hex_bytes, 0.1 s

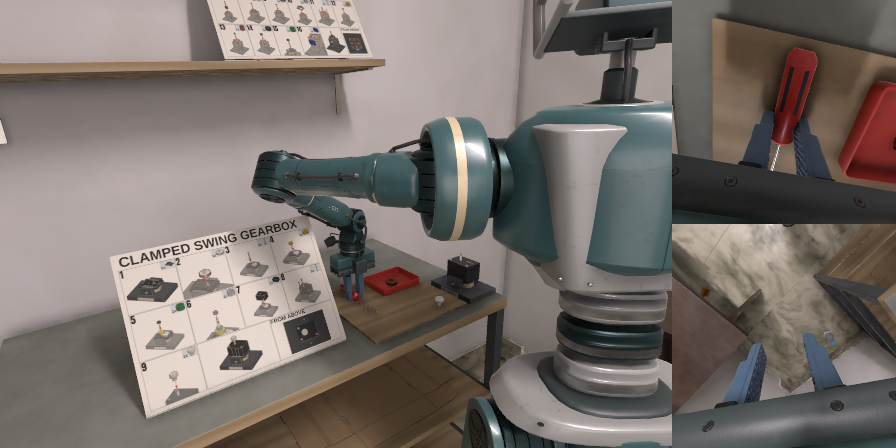R 617 351 912, 0 100 -1, -100 0 3, 40. L 19 508 972, 0 100 0, 87 0 49, 22. Base. Camera 530, -2 30 95, 100 6 0

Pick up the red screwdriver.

800800800800800800A3E800800800800800800FFF800800800
